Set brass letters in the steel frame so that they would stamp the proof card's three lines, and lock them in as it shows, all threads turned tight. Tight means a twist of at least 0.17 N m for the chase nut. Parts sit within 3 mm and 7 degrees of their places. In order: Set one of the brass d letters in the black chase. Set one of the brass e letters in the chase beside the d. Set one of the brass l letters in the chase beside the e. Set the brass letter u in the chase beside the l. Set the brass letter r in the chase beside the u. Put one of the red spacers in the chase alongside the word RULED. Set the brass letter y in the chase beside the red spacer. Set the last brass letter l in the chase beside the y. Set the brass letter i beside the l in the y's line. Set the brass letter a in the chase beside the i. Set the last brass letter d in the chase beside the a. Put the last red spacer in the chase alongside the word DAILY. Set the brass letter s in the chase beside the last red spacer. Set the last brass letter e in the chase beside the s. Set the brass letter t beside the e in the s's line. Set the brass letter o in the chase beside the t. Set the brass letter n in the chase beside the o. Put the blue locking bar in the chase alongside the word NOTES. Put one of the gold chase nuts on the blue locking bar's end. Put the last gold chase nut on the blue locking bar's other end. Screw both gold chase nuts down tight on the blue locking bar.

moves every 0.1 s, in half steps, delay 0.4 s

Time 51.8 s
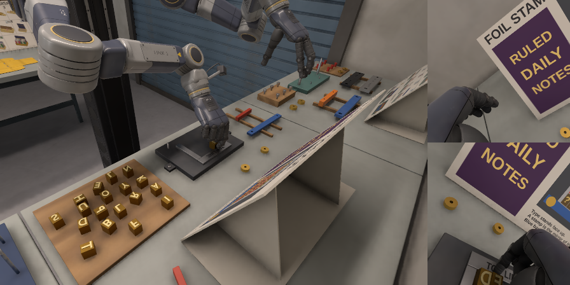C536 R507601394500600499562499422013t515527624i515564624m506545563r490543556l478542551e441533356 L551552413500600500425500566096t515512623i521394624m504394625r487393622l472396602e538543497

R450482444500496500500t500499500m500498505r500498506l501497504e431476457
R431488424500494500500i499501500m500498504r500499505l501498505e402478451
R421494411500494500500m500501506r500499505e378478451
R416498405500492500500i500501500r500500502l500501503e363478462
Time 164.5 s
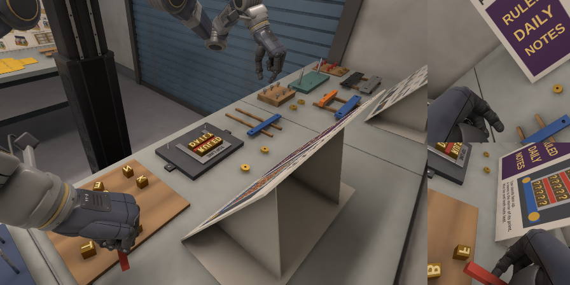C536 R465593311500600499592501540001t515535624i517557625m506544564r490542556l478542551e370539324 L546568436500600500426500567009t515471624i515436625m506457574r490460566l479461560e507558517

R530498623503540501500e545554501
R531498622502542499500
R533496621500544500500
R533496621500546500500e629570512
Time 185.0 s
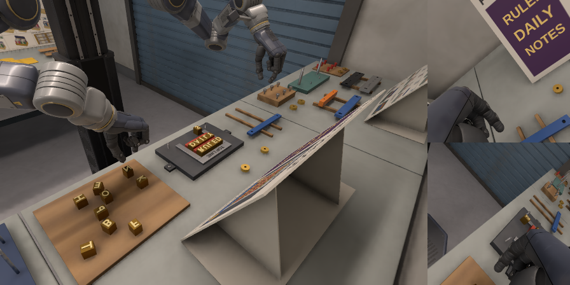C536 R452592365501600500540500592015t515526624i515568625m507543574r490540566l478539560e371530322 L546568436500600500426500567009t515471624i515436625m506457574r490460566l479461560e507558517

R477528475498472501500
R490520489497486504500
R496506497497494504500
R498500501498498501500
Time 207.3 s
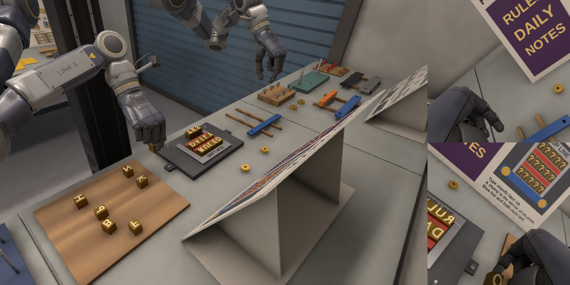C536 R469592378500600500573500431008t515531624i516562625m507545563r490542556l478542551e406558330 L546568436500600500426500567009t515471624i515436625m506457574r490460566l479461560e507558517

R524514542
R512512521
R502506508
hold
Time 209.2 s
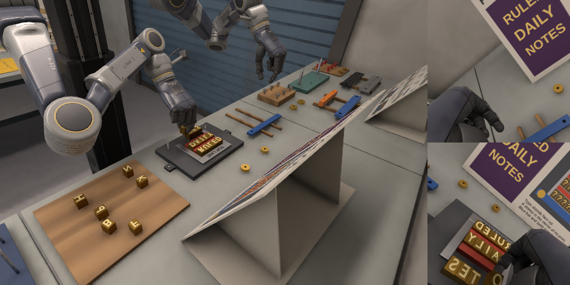C536 R484595401500600499574499433008t516531624i516563625m507545563r490543556l478542550e436564349 L546568436500600500426500567009t515471624i515436625m506457574r490460566l479461560e507558517

R498512501
R498506501
R499502503
R499500503
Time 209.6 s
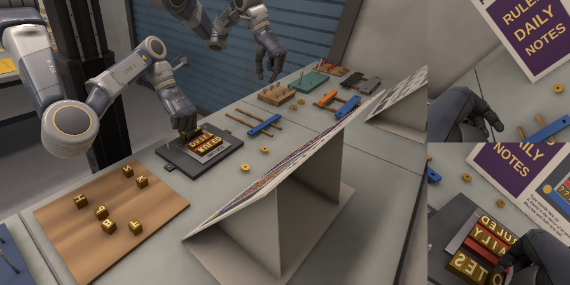C536 R484600401499600500574501433008t516531624i516563625m507545563r490543556l478542550e434566349 L546568436500600500426500567009t515471624i515436625m506457574r490460566l479461560e507558517

hold
hold
Rt501506498i501494498
Rt501500500i500499500
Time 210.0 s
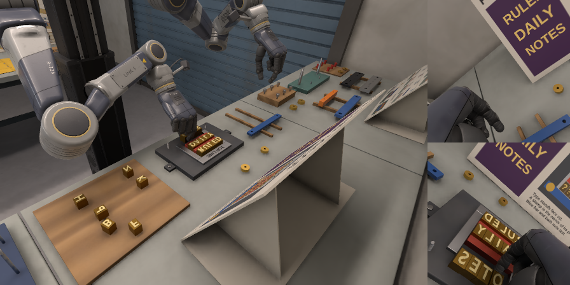C536 R484602401499600500574500433008t516531624i516563625m507545563r490543556l478542550e433566350 L546568436500600500426500567009t515471624i515436625m506457574r490460566l479461560e507558517

Rt500499500i500501500
Rt500497500i500503500
Rt500498500i500502500
hold
R497490499t500499500m500499503r500499502l500499502
R497472499t500499500i500501500m500500506r500499504l500499503e512488497
R496460495t500498500m500500506r500497505l501498506e515484495
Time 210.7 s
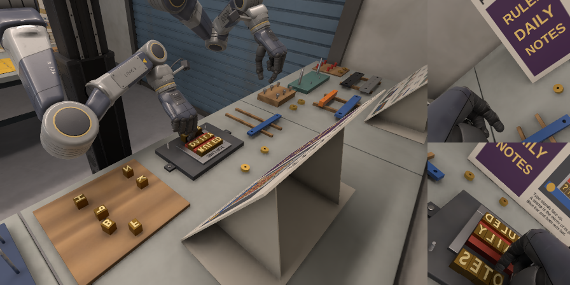C536 R484602402499600500574500433012t516528624i516565625m507545563r490543556l478542550e433566350 L546568436500600500426500567009t515471624i515436625m506457574r490460566l479461560e507558517

R490462489i500501500r500499506l500499503
R479470479m499500502r500500504
R468478464m499500502r500501503l500500502
R454486449m500500502r500500502
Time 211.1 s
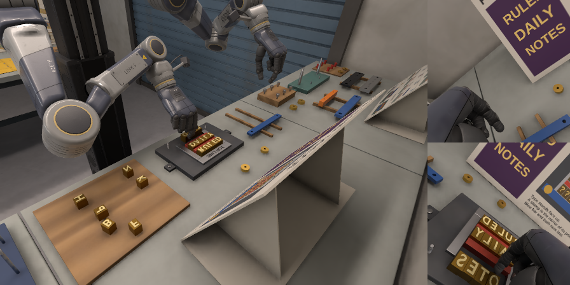C536 R484598401499600500574500433013t515527624i516567625m507544567r490542559l478541553e434565350 L546568436500600500426500567009t515471624i515436625m506457574r490460566l479461560e507558517

R441492437m500500502e425492445
R432496426i499500500m500500502r500499501l500500502e403482435
R425498416m500500502r500499501e379474431
R426500418500502500500e365464440
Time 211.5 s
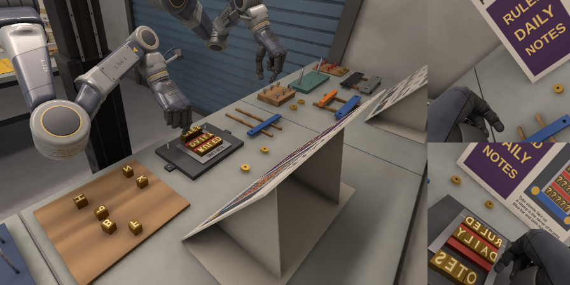C536 R479593396499600500574500433015t515526624i516567625m506545570r490541564l478540556e432564346 L546568436500600500426500567009t515471624i515436625m506457574r490460566l479461560e507558517

R433504423m500500501l501500501e363452454
R443508436m500499501e375450469
R455514451l501499501e395454483
R466520465
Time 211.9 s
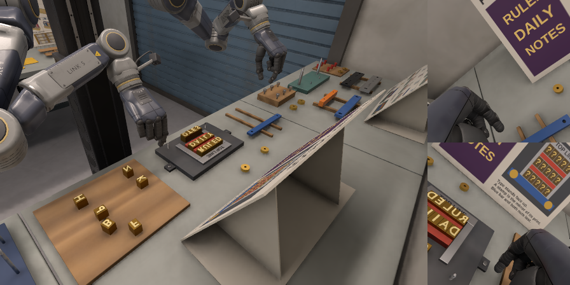C536 R465592379500600500574500433015t515526624i515568625m506544573r490540566l478540559e411561333 L546568436500600500426500567009t515471624i515436625m506457574r490460566l479461560e507558517

R478524477
R488520488
hold
hold
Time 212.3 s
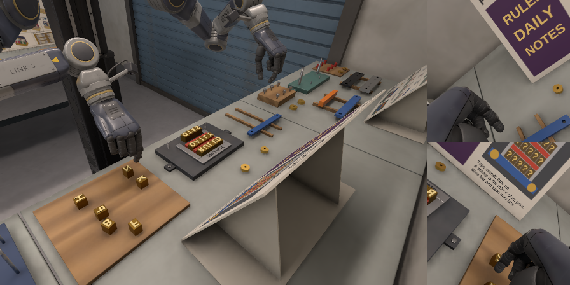C536 R454595366500600500574500432015t515526624i515568625m506543574r490540566l479539560e384551325 L546568436500600500426500567009t515471624i515436625m506457574r490460566l479461560e507558517

hold
R498500501
R498502501
R500512500
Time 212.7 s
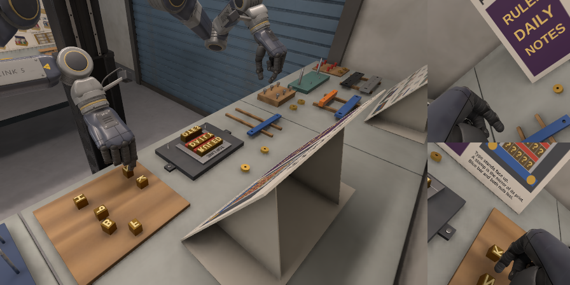C536 R452598364500600500573500432015t515526624i515568625m506543574r490540566l479539560e376547326 L546568436500600500426500567009t515471624i515436625m506457574r490460566l479461560e507558517

R500524500
R498526501500502500500
R498520501
R499510503
R498504501
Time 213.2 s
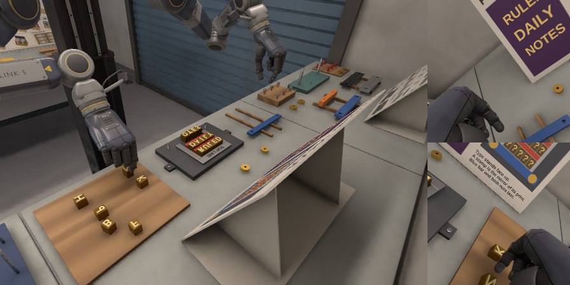C536 R452600364500600500573500432015t515526624i515568625m506543574r490540566l479539560e376548326 L546568436500600500426500567009t515471624i515436625m506457574r490460566l479461560e507558517

hold
hold
Rt499503500i500496500
hold
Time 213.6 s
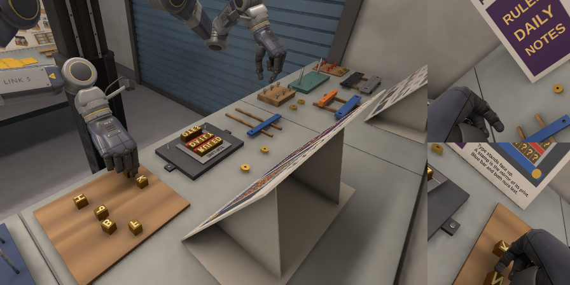C536 R452604364499600500573500432015t515526624i515568625m506543574r490540566l479539560e376549327 L546568436500600500426500567009t515471624i515436625m506457574r490460566l479461560e507558517

Rt500503500i501495500
Rt500503500i500497500
Rt501500500
Rt501505499i501493498m500500499r500501499l500500498
Rt501511497i502488496m500500497r500500497l500500497
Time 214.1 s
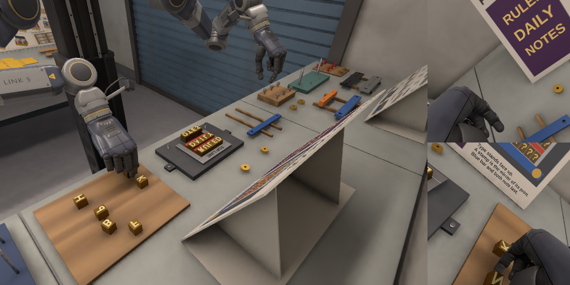C536 R452604364499600500573500432011t515528624i515565625m506543574r490540566l479539560e376549327 L546568436500600500426500567009t515471624i515436625m506457574r490460566l479461560e507558517

Rt501513497i502487496l501500497
R498496501t501514496m500500497r500500497l501500497
R498478501i502488496m500500497r500500497
R499460503i502487496m500500497r500500497l500500498
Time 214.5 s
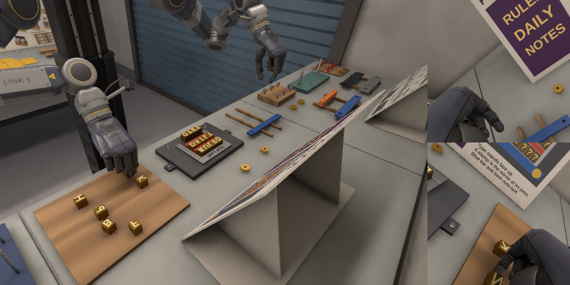C536 R452604364499600500573500432009t515529624i515562625m506543573r490540565l479539559e376549327 L546568436500600500426500567009t515471624i515436625m506457574r490460566l479461560e507558517

R504456509m500500497r500500497l500500498e521500492
R512462516e541510494
R524472528m500500497r500501497l500501498e564528500
R535480541e587542510
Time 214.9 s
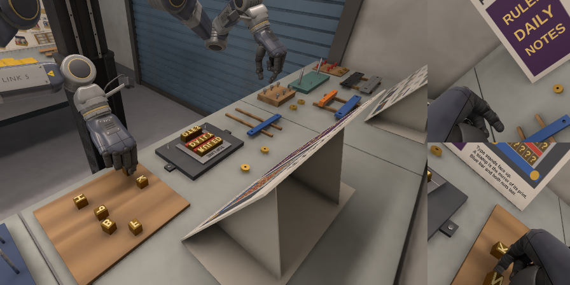C536 R452601364499600500573500431008t515530624i516562625m507544569r490540561l479539555e376549326 L546568436500600500426500567009t515471624i515436625m506457574r490460566l479461560e507558517

R545486554499500498500m500500497l500501498e608548522
R553490566m500501498r499501499l500501499e622548533
R564496578500498500500e632544550
R570500586e632536564
